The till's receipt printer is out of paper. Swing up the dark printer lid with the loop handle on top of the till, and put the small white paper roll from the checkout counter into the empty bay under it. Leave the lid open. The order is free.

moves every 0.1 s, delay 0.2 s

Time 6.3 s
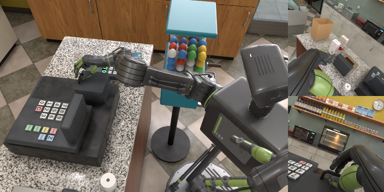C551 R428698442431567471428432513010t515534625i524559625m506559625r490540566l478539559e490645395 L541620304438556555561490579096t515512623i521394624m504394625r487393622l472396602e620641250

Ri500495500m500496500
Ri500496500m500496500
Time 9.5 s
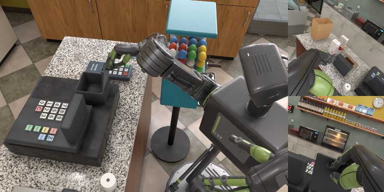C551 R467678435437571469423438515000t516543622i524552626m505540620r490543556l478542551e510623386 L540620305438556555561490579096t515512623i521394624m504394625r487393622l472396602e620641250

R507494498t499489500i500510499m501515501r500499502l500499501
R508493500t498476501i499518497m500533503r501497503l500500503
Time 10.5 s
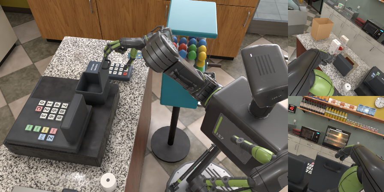C551 R474672438440573467421441512080t515501624i523596625m506597624r490540563l478540558e513621388 L541620304438556555561490579096t515512623i521394624m504394625r487393622l472396602e620641250

R510489489502483499500r500500502e519485512
R507492485502482500500e512491508
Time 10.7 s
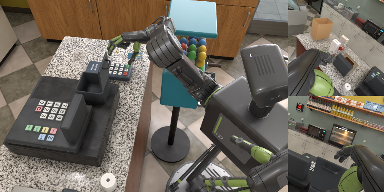C551 R478667438447576462417445505077t515501624i524593625m506593625r490540564l478539559e516618390 L541621304438556555561490579096t515512623i521394624m504394625r487393622l472396602e619641250

R504496480503482499500e511493503
R501501474503483499500e515493498
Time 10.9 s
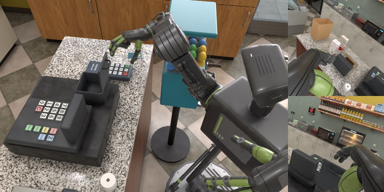C551 R480665435453577457417445493077t515501624i524593625m506593625r490540565l479539559e521614393 L541620305438556555561490579096t515512623i521394624m504394625r487393622l472396602e619641250

R498504467504483498500e510497490
R497509461504483497500e507501484
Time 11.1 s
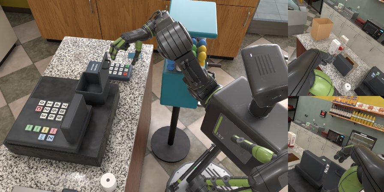C551 R481665430460579453418446480077t515501624i524593625m506592625r490540566l479539559e523613394 L541620305438556555561490579096t515512623i521394624m504394625r487393622l472396602e620641250

R495512456504483497500e506502481
R493514453504483497500e508502480
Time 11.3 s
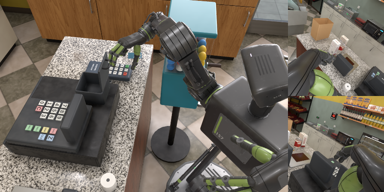C551 R480666422468581451420449468077t515501624i524593625m506592625r490540566l479539559e525612392 L541620305438556555561490579096t515512623i521394624m504394625r487393622l472396602e619641250

R492516452505484497500e514499484
R492517453505486497500e519496490
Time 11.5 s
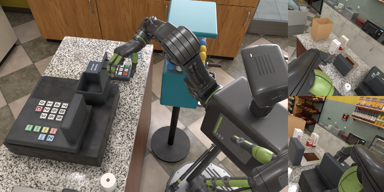C551 R479669412476583449424451457077t515501624i524593625m506592625r490540566l479539559e527613387 L541620304438556555561490579096t515512623i521394624m504394625r487393622l472396602e620641250

R492517453504487497500e518494497
R491517454504487497500e514494502
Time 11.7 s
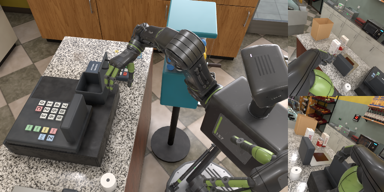C551 R477674401484585450429455446077t515501624i524593625m506592625r490540566l479539559e530613383 L541621304438556555561490579096t515512623i521394624m504394625r487393622l472396602e620641250

R491518454505487497500e509495505
R490519454505488497500e503497508
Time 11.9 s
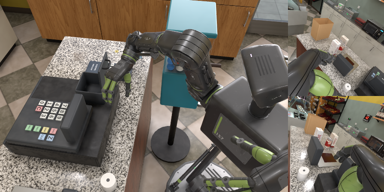C551 R475678391492587452434459437077t515501624i524593625m506592625r490540566l479539559e533611382 L541620304438556555561490579096t515512623i521394624m504394625r487393622l472396602e620641250

R490520455504488497500e496498512
R490521455504488498500e489500514
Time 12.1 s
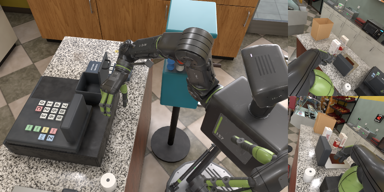C551 R473682380499589455440464429077t515501624i524593625m506592625r490540566l479539559e535610383 L541620304438556555561490579096t515512623i521394624m504394625r487393622l472396602e620641250

R490522455504488498500e482503512
R490524456504488497500e476510498
